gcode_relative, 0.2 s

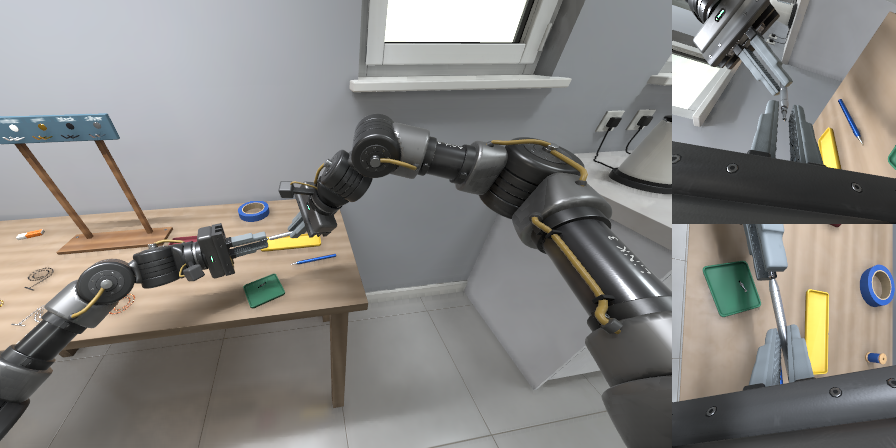R 610 16 163, 33 53 -78, 84 22 50, 9. L 595 93 154, 25 -97 0, -7 -2 -100, 13. Camera 137 -13 517, 80 -12 -58, -15 -99 0

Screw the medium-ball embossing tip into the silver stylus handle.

T1 G91 G1 X0.0 Y0.0 Z0.0 A0.0 B0.0 C0.0 S0.0
T2 G91 G1 X0.0 Y0.0 Z0.0 A-0.1 B0.4 C0.0 S0.0
